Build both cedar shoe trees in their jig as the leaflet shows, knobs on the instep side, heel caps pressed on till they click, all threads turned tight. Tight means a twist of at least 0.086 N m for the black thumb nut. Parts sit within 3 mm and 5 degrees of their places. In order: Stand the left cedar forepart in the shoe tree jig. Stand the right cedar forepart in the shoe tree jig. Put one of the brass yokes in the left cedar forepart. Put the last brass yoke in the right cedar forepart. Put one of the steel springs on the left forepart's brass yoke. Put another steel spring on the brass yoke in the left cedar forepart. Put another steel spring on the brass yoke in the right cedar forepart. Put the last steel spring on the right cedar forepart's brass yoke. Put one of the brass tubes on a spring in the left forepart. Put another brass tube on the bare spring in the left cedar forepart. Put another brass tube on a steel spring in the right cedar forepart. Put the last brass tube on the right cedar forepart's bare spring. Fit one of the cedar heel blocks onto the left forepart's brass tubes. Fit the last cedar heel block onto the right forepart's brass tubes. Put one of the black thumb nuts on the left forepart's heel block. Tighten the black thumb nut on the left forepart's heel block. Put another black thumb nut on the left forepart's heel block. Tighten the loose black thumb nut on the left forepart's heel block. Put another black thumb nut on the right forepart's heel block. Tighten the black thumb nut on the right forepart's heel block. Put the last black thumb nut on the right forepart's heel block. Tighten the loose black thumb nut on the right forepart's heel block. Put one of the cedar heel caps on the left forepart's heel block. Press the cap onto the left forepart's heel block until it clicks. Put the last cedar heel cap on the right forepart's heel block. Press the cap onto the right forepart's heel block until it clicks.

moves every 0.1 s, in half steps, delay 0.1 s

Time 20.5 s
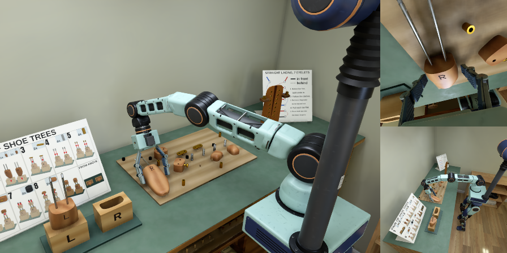C527 R469695510527588461582500557100e513606482

hold
hold
R500500500500500500460
R500500500500500500460
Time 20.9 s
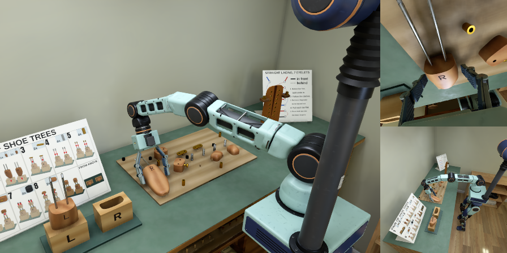C527 R470695510527588461582500557098e513605482

R500500500500500500460
R500500500500500500460
R500500500500500500490
R500500500500500500490
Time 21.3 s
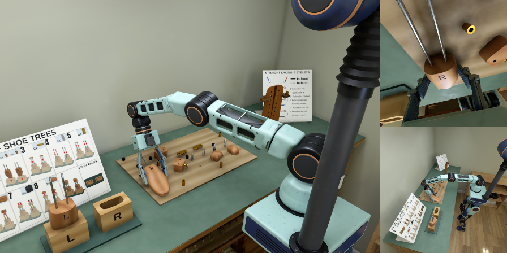C527 R470695510527588461582500557079e513605482

R500500500500500500490
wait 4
R500490500
R500476500
R500452500
R500436500
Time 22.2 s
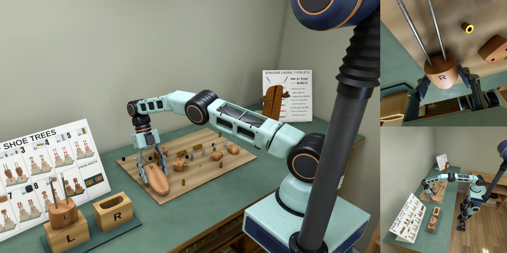C527 R470691510527588461582500557079e513601481

R498432499
R501442498
R500464500
R500486500
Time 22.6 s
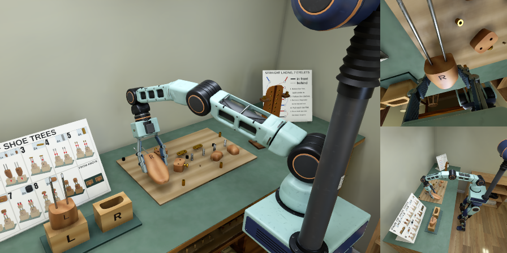C527 R469678510527588462582500557079e514594480

R500498500
hold
hold
B500498500
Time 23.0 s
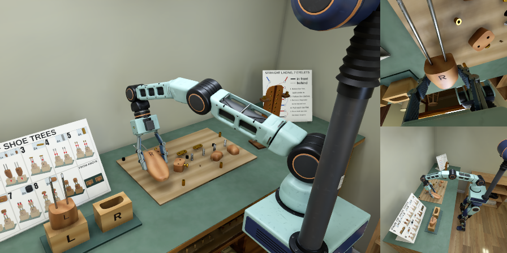C527 R469677510527588461582500557079e514594480

R500498500 B500493500
B500487500
B500480500
B499474500
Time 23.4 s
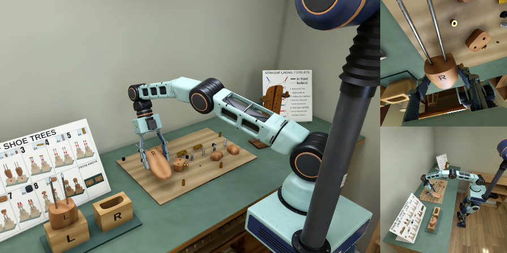C527 R473677513527588462582500557079e518594483

B499469500
B500468500
B500468500
B499468500
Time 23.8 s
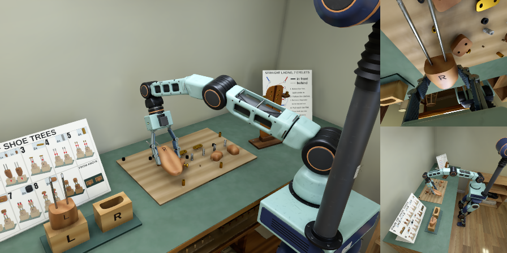C527 R485677522527588461582500557079e529594492

B499471500
B500476500
B500481500
B500487500
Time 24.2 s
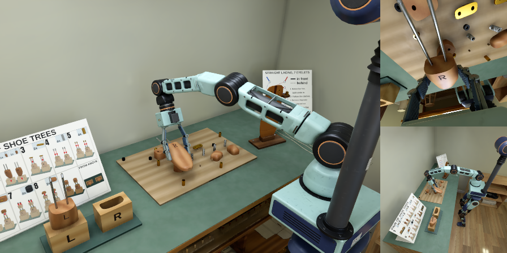C527 R494677528527588461582500557079e538594498

B500494500
hold
hold
hold
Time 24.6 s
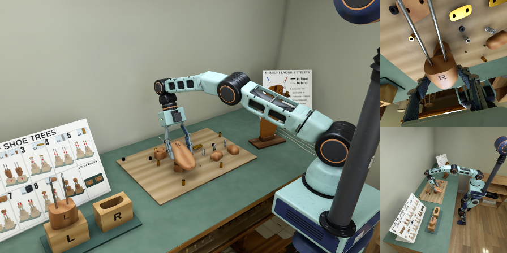C527 R495677529527588461582500557079e539594499

hold
R494494491
R489486477502500501500
R479474457505500504500
R469466440511500505500
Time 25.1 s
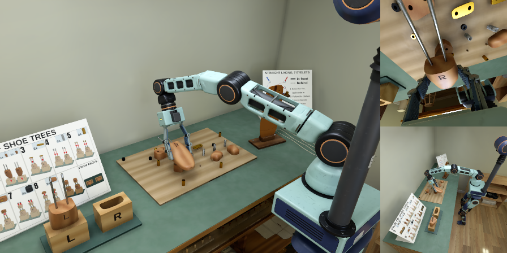C527 R493675526526589462582500557079e539588496

R460458423522498514500
R454452414533498522500
R451446405545498530500
R449448403551498535500
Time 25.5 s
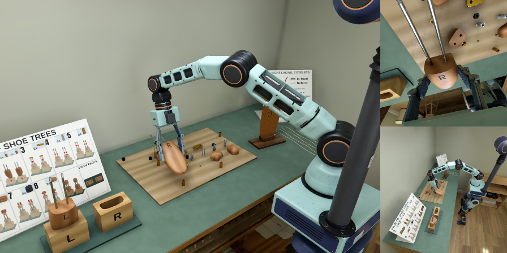C527 R485668511517596477582500558079e540568480

R451452402554498537500
R449456403554498537500
R448458402554498537500e551452376
R445462403553498536500e540476388
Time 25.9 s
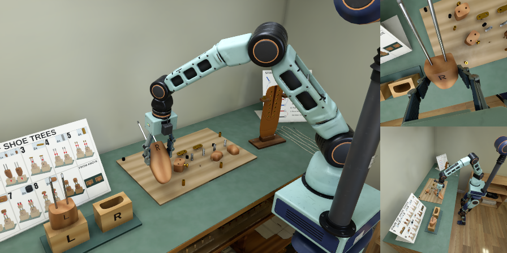C527 R472656488485596522581500559079e555542443

R445468403550496537500e524500379
R445474405548496535500e514524366
R445478403545498533500e505548358
R445482403540500530500e501568360
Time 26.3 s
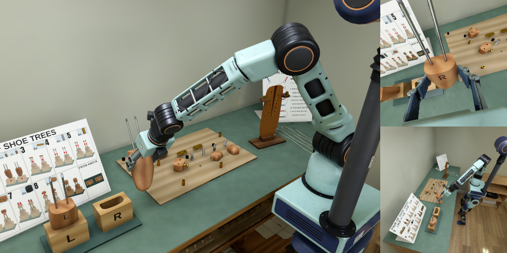C527 R461649466460575553579500561079e559546415

R447490409529498524500
R455500422518498516500
R467504444510500507500
R480506463
